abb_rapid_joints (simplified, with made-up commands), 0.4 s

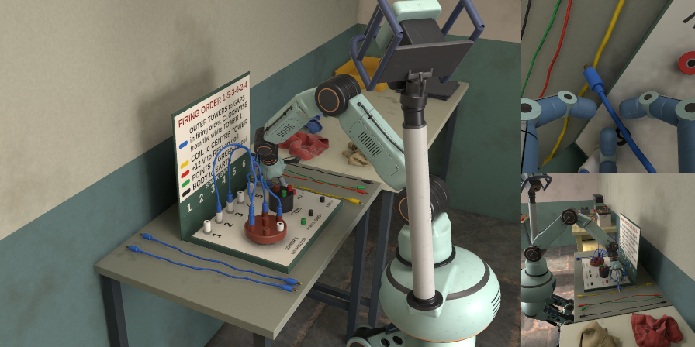R joints 11 33 93 -43 42 -70, 521 -230 41, 7 -50 -86, -1 86 -50, 27, tips 0 -21 133, 18 10 133, -19 11 133. Torso joints 193. Base. Camera -289 1432 1048, 41 -78 -47, -88 -47 0
MoveAbsJ [11.1,33.4,92.7,-42.7,41.6,-69.9], v10, fine, tool0;
g_MoveTo 26.6;
Set_thumb [0.0,-21.2,132.6];
Set_index [18.1,10.2,132.7];
Set_middle [-19.0,10.8,132.6];
Set_torso [193.3];
Set_base [0.0,0.0,0.0];

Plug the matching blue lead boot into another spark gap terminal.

MoveAbsJ [11.1,34.2,92.6,-43.2,41.3,-69.3], v20, fine, tool0;
g_MoveTo 22.4;
Set_thumb [0.0,-18.2,132.6];
Set_index [15.1,9.2,132.7];
Set_middle [-15.2,8.6,132.7];
